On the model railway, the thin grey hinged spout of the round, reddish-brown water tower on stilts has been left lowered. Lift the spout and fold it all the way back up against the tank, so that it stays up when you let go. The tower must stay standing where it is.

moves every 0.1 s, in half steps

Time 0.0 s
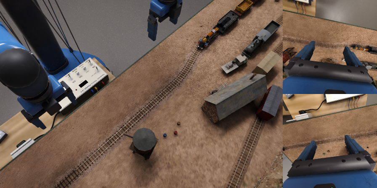C564 R444650306500600500571500570094e390613361 L521647382500600500571500570094e467612436

R500500500500500500481
R506496501497498497500 L496490485495502498500
R517492501491496490462 L493476462484506491500
R526488501486496483500 L488462438476510485500
R532484501484494478467 L485452421471512483500
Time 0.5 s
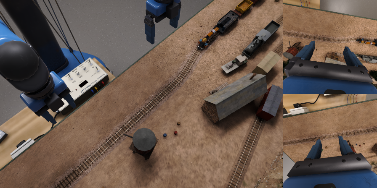C564 R449648306509599493569499572050e389615363 L519641372507599487575503566094e465613435

R534482502482492477500 L482446411467512481500
R537480501480492476476 L481448409465512480500
R539482500480492476500 L481450409466514478500
R539482500481492474477 L484450408466514478500
R537480501481494474500 L484450408465514480500
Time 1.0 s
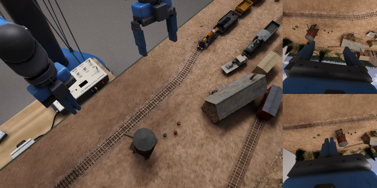C564 R459643306533591477563497578000e387622369 L515627346522586455584507554094e460613430

R537480501482494477500 L480450406465514480500
R537480501482492477500 L479452408465514480500
R536480503480492476500 L479454408465512480500
R536480503480492476500 L478456405465512480500
R539478502480492476500 L478456405465514480500
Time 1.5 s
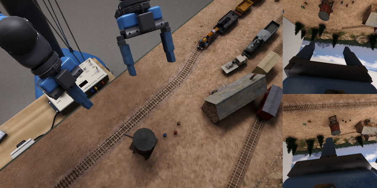C564 R469637307554576465557498582000e384628374 L509615320529562427591506541094e455611426

R537478501483494475500 L478458407465514480500
R536478503483494475500 L478460405466514478500
R531482503483494479500 L480468417469512482500
R525484502486494483500 L484474436475508487500
R516490503491496490500 L490484463484504491500
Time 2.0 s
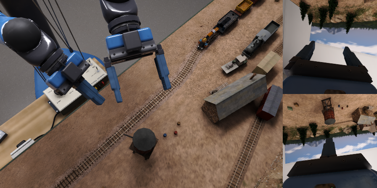C564 R478632307569559458552500586000e381631378 L504606298528536411595501530094e452606420

L496492485493502495500
R499498502499500497500
hold
hold
R500502500 L499504502
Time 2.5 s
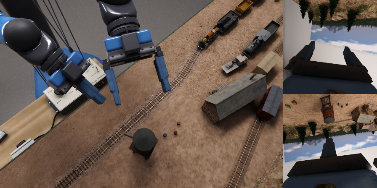C564 R478632307570557458552500586000e381632378 L504605298528534410595500530094e452605419

R500510500e501510498 L500512500e500512500
R500522500e501522498 L500522500e500522500
R500532500e501532498 L500532500e500534500
R500540500e500538500 L500540500e500540500
R500548500e499542502 L500548500e499544502
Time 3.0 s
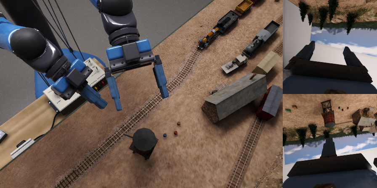C564 R478641307570557458552500586000e381638379 L504614298528534410595500530094e451612419

R500548500e499542502 L500546500e500542500
R499544502e499542502 L499544502e500542500
R499542502e500540500 L499540502e500540500
R500538500e501538498 L499536502e500538500
R500534500e501538498 L500534500e501536498
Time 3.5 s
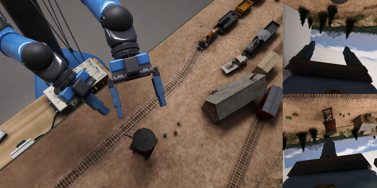C564 R478653307570557458552500586000e380650379 L504626298528534410595500530094e451623420

R498536499e501540498 L500538500e501538498
R497540501e500542500 L500540500e500540500
R499540502e500540500 L500538500e500540500
R500540500e500540500 L499538502e500540500
R500538500e501538498 L499538502e500540500
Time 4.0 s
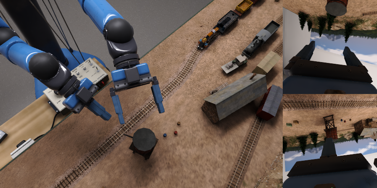C564 R478664307570557458552500586000e380661379 L504637298528534410595500530094e451634419

R499538502e501538498 L500540500e500540500
R499536502e500540500 L500538500e500538500
R500538500e501540498 L500536500e500540500
R500542500e501540498 L499540502e500542500
R500540500e500540500 L499540502e500540500
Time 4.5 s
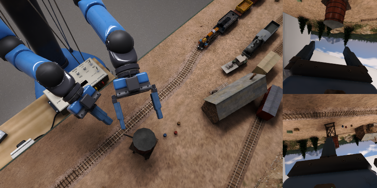C564 R478675307570557458552500586000e380672379 L504648298528534410595500530094e451645419

R500536500e500538500 L500538500e500538500
R500536500e501538498 L500536500e501538498
R499534502e503538499 L498532499e501538498
R499524502e503536497 L497524501e501536498
R500512500e503520497 L499512502e501522498
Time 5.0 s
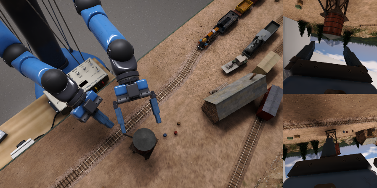C564 R478684307570557458552500586000e381682379 L504657298528534410595500530094e451656419

hold
hold
hold
hold
hold
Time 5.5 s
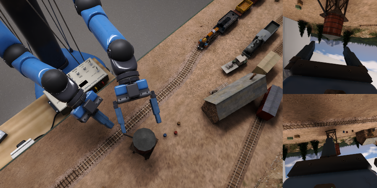C564 R478683307570557458552500586000e381683378 L504657298528534410595500530094e452656419

R509512495 L503512488
R518522488 L505522478
R527528483499500502500 L507526475
R530528482 L507528475
R530522482 L505528478
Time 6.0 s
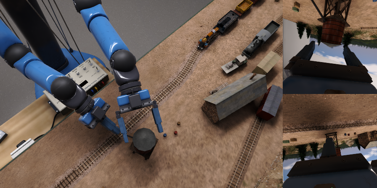C564 R484690303570558458552500586000e384680377 L506663292528534410595500530094e453650416

R529516484 L505524483500500500492
R523510488 L503516488
R515506491 L501510494
R508502497
L500500500
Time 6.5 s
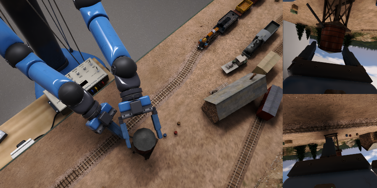C564 R489692301570558458552500586000e387677374 L506667289528534410595500530086e454644413

hold
L500500500500500500474
hold
hold
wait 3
L499504502502500501500
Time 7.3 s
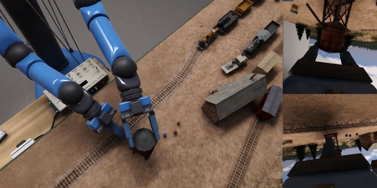C564 R489692301570558458552500586000e387677374 L506667289528534410595500530069e454643413

R500498500 L500510500
R501496498 L500514500
R503494497 L499516502
R501490498497500497500 L500516500504502502500
R497482501495500491500
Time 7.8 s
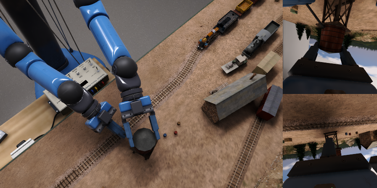C564 R489690301571555457552501586000e387676374 L507667289527534410596501529069e454642413

R495476502494500489500
R496470500493500486500 L497518501504500500500
R500466500491500485500
R503466497489500484500
R509466495490500483500 L497516501
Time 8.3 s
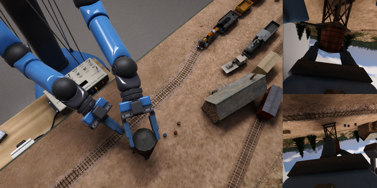C564 R488682301577542453552500586000e384680377 L506667289528534410596500530069e454642413

R512468492490500483500 L498514499
R517472490488500482500 L498512499
R523476488487500479500 L497510501
R524482486489500480500 L499508502502500501500
R524486486490500483500
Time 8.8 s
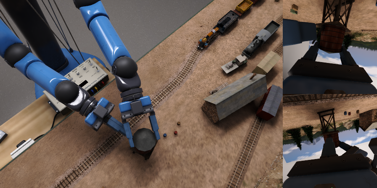C564 R493676299583525450552500586000e384681377 L506667289528534410596500530069e454642413

R520492489492500488500 L497506501
R517496492494500493500 L497506501
R511498496
R506498496
hold
hold
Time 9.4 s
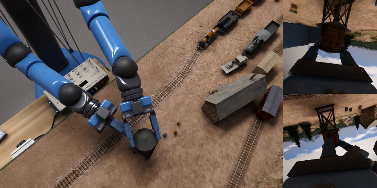C564 R495675297584518449552500586000e385680376 L507667289528534410595500530069e454642413

R483498508 L496502500
R464498517 L496498500500502500525
R469504515
R487500505
hold
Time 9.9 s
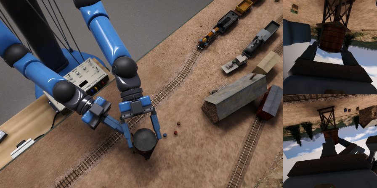C564 R490674300584518449552500586000e381683379 L506667289528534410596500529078e454643413

hold
hold
R497500501500500500519 L498496504
R478498506 L495484511
R457494507500500500540 L493470521
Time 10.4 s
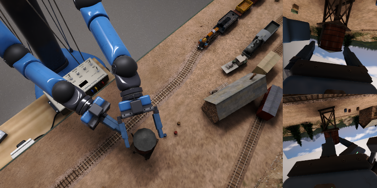C564 R489674300584518449552500586000e379684379 L506666290527534410596500529094e453646414

R446490509500500500540 L488452538
R443486510500498500540 L483442554
R442482507500500500540 L481440564
R445478506500500500540 L482440566
R452480505500500500536 L483448563
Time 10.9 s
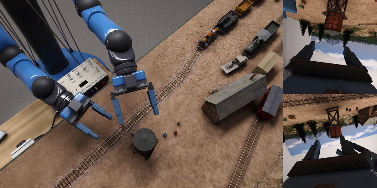C564 R475671302584518449552500586065e370690383 L502652303527534410596500529094e451661422

R462484503 L485460554
R479490502 L490478533
hold
hold
L501500498
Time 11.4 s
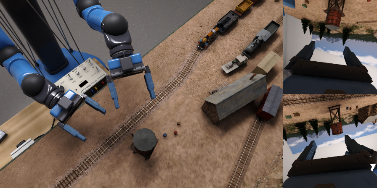C564 R468668303584518449552500586094e368692384 L499645312528534410596500529094e450666426

hold
hold
R499498502
R499498502 L498496499
hold
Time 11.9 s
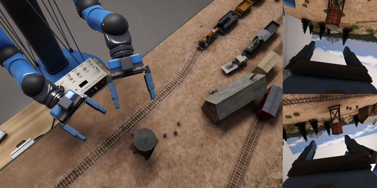C564 R468668303584518449552500586094e368692384 L499645312527534410596500529094e450665425

hold
L499500502
hold
hold
hold
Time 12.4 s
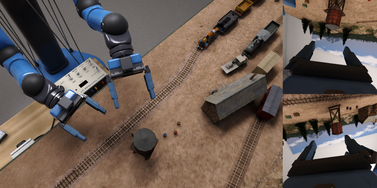C564 R468668303584518449552500586094e368692384 L499645312527534410596500529094e450666425

hold
hold
hold
hold
hold
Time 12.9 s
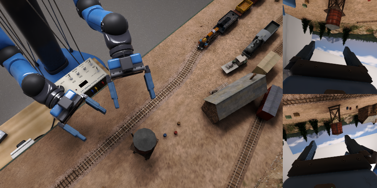C564 R468668303584518449552500586094e368692384 L499645312527534410596500529094e450666425

done
